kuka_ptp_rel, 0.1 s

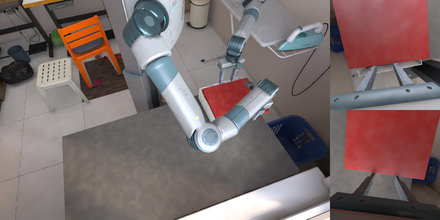R joints 51 34 -70 102 -119 92 116, 552 -167 139, -2 2 -100, 82 58 -1, 71. L joints 63 27 -100 123 56 -84 45, 405 60 137, 2 -3 -100, -82 -58 0, 61. Torso joints 828. Base. Camera 383 -759 1048, -24 48 -85, 94 34 -7

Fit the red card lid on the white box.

R: PTP_REL {A1 -0.06, A2 -0.50, A3 -0.12, A4 0.25, A5 -0.23, A6 0.27, A7 0.67}
L: PTP_REL {A1 -0.21, A2 0.71, A3 -0.19, A4 0.88, A5 -0.44, A6 -0.07, A7 0.21}
L: GRIP(60.6)
